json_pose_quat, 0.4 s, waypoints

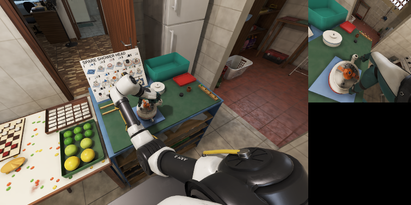R 524 -258 155, 8 -2 -100, -4 -100 2, 96, tips 15 -10 124, 23 102 125, 6 104 125, -10 40 66, -21 39 60. Base. Camera 63 -41 701, 59 -33 -73, -48 -87 0
{"arm": {"position": [0.524, -0.258, 0.155], "rotation": [0.011, 0.999, -0.017, 0.041], "gripper": 0.096, "thumb": [0.015, -0.010, 0.124], "index": [0.023, 0.102, 0.125], "middle": [0.006, 0.104, 0.125], "ring": [-0.010, 0.040, 0.066], "little": [-0.021, 0.039, 0.060]}, "base": [0.000, 0.000, 0.000]}

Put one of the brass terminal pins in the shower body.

{"arm": {"position": [0.489, -0.327, 0.154], "rotation": [0.012, 0.999, -0.024, 0.035], "gripper": 0.054, "thumb": [0.015, 0.017, 0.124], "index": [0.024, 0.081, 0.125], "middle": [0.006, 0.082, 0.125], "little": [-0.021, 0.039, 0.059]}}
